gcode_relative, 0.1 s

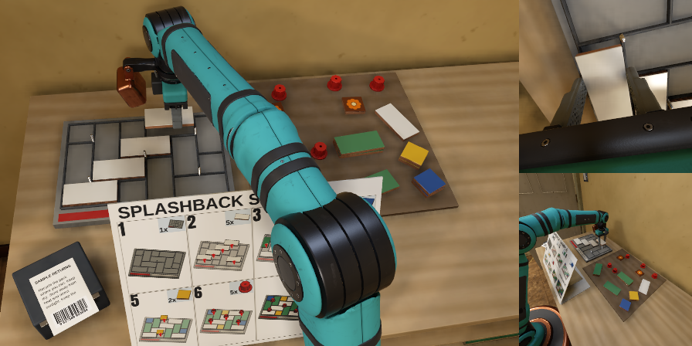R 869 116 65, 3 1 -100, -99 17 -3, 49. Base. Camera 111 231 884, 54 -24 -81, -32 -95 6

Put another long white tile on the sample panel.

G91 G1 X0.5 Y0.1 Z-5.6 A0.0 B0.0 C0.0 S40.4
